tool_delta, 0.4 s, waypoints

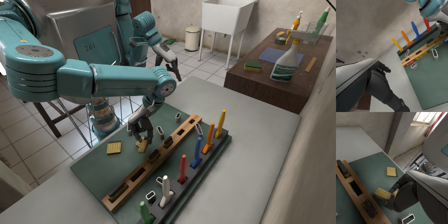R -92 474 388, 17 93 -31, -88 28 37, 10, tips 16 29 125, 15 65 125, 7 44 64. L -12 390 668, 0 100 0, -89 0 46, 72, tips 15 12 123, 16 -106 124, 6 -44 74. Base. Camera 562, -2 67 75, 100 3 0

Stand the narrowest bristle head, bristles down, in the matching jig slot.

R458474487516482547490t501507499i501494499m500500500 Lt500500500i500500500m501500500
